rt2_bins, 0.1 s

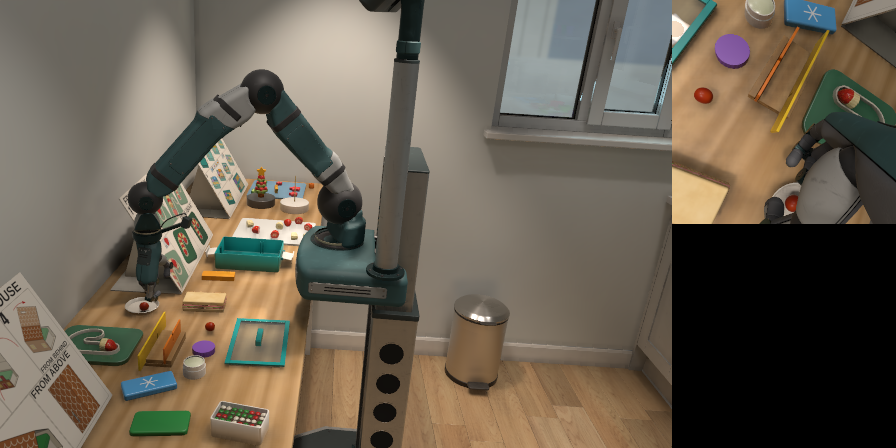R 473 147 949, -13 -59 -80, 17 78 -60, 24, tips 16 20 107, 17 74 108, 6 44 75. Base. Camera 31 1397 1621, 2 -93 -36, -100 -5 6

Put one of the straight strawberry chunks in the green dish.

0 118 106 129 128 127 115 192 128 128 128 128 128 128 128 128 128 128 128 128
